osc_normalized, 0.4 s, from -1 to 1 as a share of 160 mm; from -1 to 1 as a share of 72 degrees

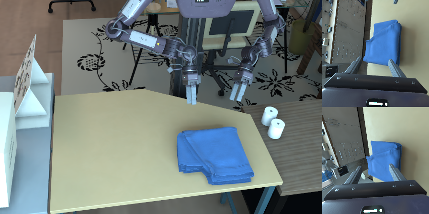R 488 -126 257, 64 0 -77, -77 0 -64, 80. L 488 75 259, 60 -39 -70, -77 -1 -64, 79. Base. Camera 1635 -488 1363, -71 14 -69, 15 99 5

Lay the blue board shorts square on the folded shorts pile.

[0.002, -0.001, 0.008, 0.001, 0.003, 0.000, -0.45, 0.004, 0.001, 0.002, 0.000, 0.000, 0.000, -0.43, 0.000, 0.000, 0.000]
